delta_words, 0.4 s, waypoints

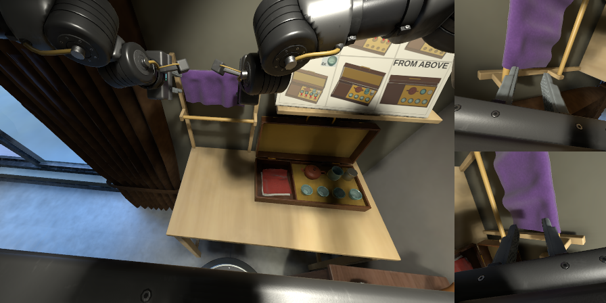R 40 281 479, -16 58 80, 6 -80 60, 36. L -156 280 496, 20 60 77, -6 80 -60, 36. Base. Head 5 52. Camera 758, 0 78 62, 100 0 0

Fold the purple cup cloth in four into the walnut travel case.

R right 4 up 34 away 21 tipaway 5 tipright 1 L right 1 up 34 away 21 tipaway 5 ccw 1 B500500500
